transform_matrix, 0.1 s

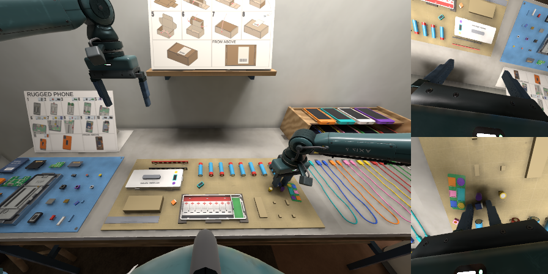R 427 -289 25, 0 -1 -100, -17 99 -1, 30. L 511 237 321, 0 0 -100, 0 100 0, 110. Base. Head 0 38. Camera 116 0 493, 79 0 -61, 0 -100 0
right matrix: -0.986 -0.167 -0.003 0.427 -0.167 0.986 -0.007 -0.289 0.004 -0.007 -1.000 0.025; gripper: 0.030
left matrix: -1.000 0.000 0.000 0.511 0.000 1.000 0.000 0.237 0.000 0.000 -1.000 0.321; gripper: 0.110
base: 0.000 0.000 0.000
head: -0.001 0.661

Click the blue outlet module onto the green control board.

right matrix: -0.986 -0.167 -0.002 0.427 -0.167 0.986 -0.007 -0.289 0.003 -0.007 -1.000 0.024; gripper: 0.000
head: 0.001 0.660
